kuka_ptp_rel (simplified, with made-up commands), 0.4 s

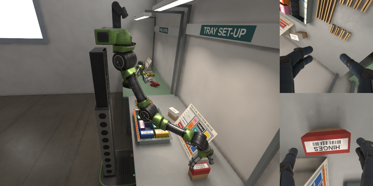R joints 39 25 62 30 -58 128, 562 -555 977, 0 0 -100, -100 -5 0, 126, tips 0 -74 146, 12 73 146, -12 73 147. L joints 57 4 118 0 -106 -126, 350 501 1135, 35 -42 -84, -20 84 -50, 59, tips 0 39 145, 12 -38 147, -12 -38 146. Torso joints 842. Base. Camera 80 -1102 1791, 11 89 -45, 99 -11 2

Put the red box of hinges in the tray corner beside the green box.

R: PTP_REL {A1 -0.01, A2 1.00, A3 -4.84, A4 1.40, A5 3.30, A6 -2.45}
R: GRIP(118.0)
R: SET_thumb({thumb_x 0.0, thumb_y 6.1, thumb_z 0.2})
R: SET_index({index_x 0.0, index_y -7.8, index_z 0.2})
R: SET_middle({middle_x 0.0, middle_y -6.4, middle_z 0.2})
L: PTP_REL {A1 0.08, A2 0.00, A3 0.00, A4 0.05, A5 0.01, A6 -0.06}
L: GRIP(59.7)
